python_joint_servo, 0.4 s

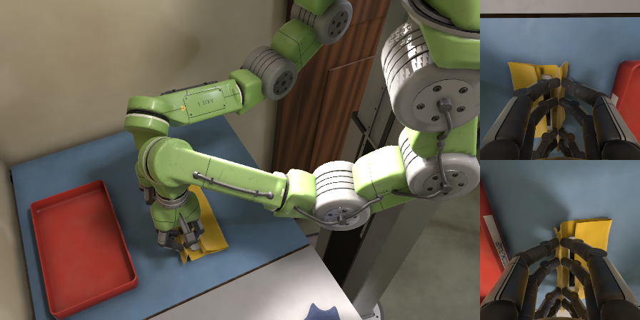R joints -23 -22 69 58 132 131 -32, 445 -46 44, 1 0 -100, -99 -13 -1, 0, tips 18 -7 147, 18 8 147, -18 8 147, -18 -7 147. L joints -21 -21 58 73 127 139 -25, 430 66 43, 1 0 -100, 99 14 1, 0, tips 19 8 146, 18 -6 146, -18 -8 147, -18 6 147. Torso joints 813. Base. Camera 443 539 820, -19 -63 -75, -96 28 1
right.servo_j([-0.397, -0.379, 1.200, 1.006, 2.306, 2.290, -0.565])
right.gripper.move(0.000)
right.move_thumb(0.018, -0.007, 0.147)
right.move_index(0.018, 0.008, 0.147)
right.move_middle(-0.018, 0.008, 0.147)
right.move_ring(-0.018, -0.007, 0.147)
left.servo_j([-0.363, -0.374, 1.016, 1.266, 2.209, 2.430, -0.432])
left.gripper.move(0.000)
left.move_thumb(0.019, 0.008, 0.146)
left.move_index(0.018, -0.006, 0.146)
left.move_middle(-0.018, -0.008, 0.147)
left.move_ring(-0.018, 0.006, 0.147)
torso.move(0.813)
base.move(0.000, 0.000, 0.000)

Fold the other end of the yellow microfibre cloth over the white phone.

right.servo_j([-0.426, -0.535, 1.212, 1.136, 2.312, 2.281, -0.531])
right.move_thumb(0.018, 0.020, 0.130)
right.move_index(0.018, -0.030, 0.122)
right.move_middle(-0.018, -0.030, 0.121)
right.move_ring(-0.018, 0.031, 0.121)
left.servo_j([-0.417, -0.481, 0.998, 1.375, 2.219, 2.418, -0.370])
left.gripper.move(0.001)
left.move_thumb(0.019, -0.018, 0.131)
left.move_index(0.018, 0.029, 0.123)
left.move_middle(-0.018, 0.029, 0.121)
left.move_ring(-0.018, -0.031, 0.121)
